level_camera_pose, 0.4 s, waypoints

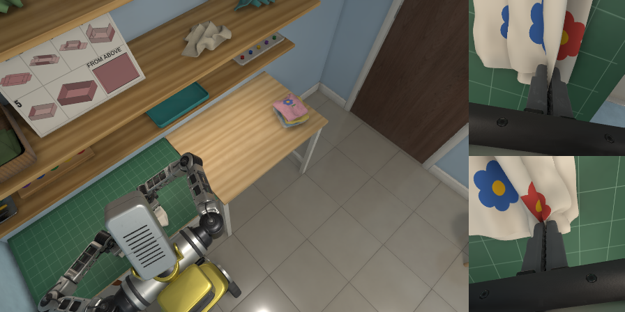R -471 1490 564, -5 100 5, -71 -7 70, 2. L -617 1499 347, -5 100 4, 71 7 -70, 3. Base. Camera 2303, -2 86 50, 100 3 0
R382872391495600505429493570002 L346875337495600504571507430003 B500500500

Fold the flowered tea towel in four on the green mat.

R386858387493599508429490569000 L347865335493599507571510430000
